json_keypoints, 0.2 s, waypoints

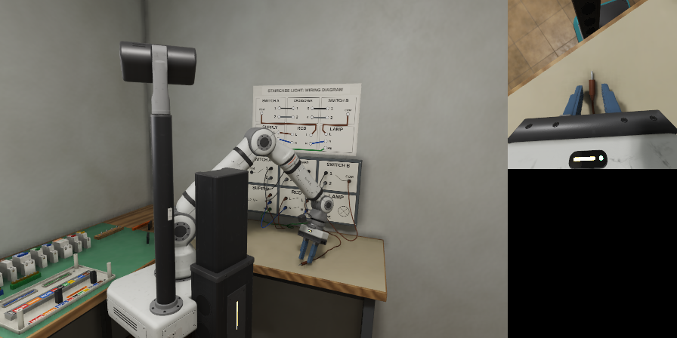R -219 -394 26, 8 37 -92, 98 -22 -1, 32. Base. Camera -730 605 556, 61 -78 -16, -79 -62 2
{"arm": {"points": [-228.4, -438.7, 136.5, -244.3, -388.3, 25.8, -194.0, -399.4, 25.5]}, "base": [0.0, 0.0, 0.000]}

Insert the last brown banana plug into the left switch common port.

{"arm": {"points": [-228.5, -438.6, 127.4, -244.4, -388.3, 16.6, -194.1, -399.4, 16.3]}, "base": [-0.1, 0.0, 0.000]}
